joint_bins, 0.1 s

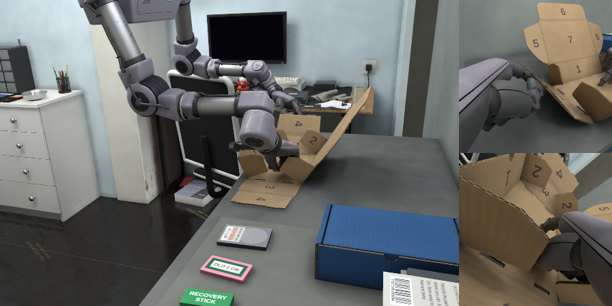R joints 11 -7 81 38 -81 -91, 477 -86 842, 18 14 -97, 6 99 15, 0, tips 33 78 95, 27 111 121, 5 40 64, -11 38 59, -27 36 54. L joints -18 22 109 67 -42 -12, 399 222 904, 11 -63 -77, -97 11 -23, 0, tips 33 -78 95, 26 -110 122, 5 -40 64, -11 -38 59, -27 -36 54. Torso joints 666. Base. Camera 753 -1077 1297, -38 86 -34, 92 38 -5

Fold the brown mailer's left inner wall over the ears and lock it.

128 128 128 128 128 128 0 128 128 128 128 128 128 128 128 128 128 128 128 128 128 128 127 121 136 115 123 137 0 128 128 128 128 128 128 128 128 128 128 128 128 128 128 128 128 128 128 128
